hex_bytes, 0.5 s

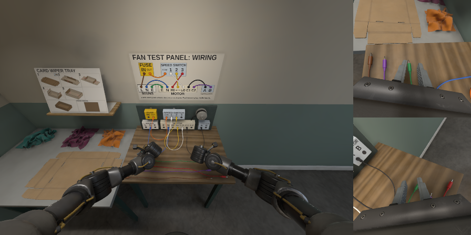R 226 684 438, 54 71 46, 64 0 -77, 27. L -272 731 449, -67 71 22, 31 0 95, 27. Base. Head 0 40. Camera 1642, 0 64 77, 100 0 0

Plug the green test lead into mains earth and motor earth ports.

6A67F59844C9802B3DC0A7747F988A91E7FF6F0C00800800800800800
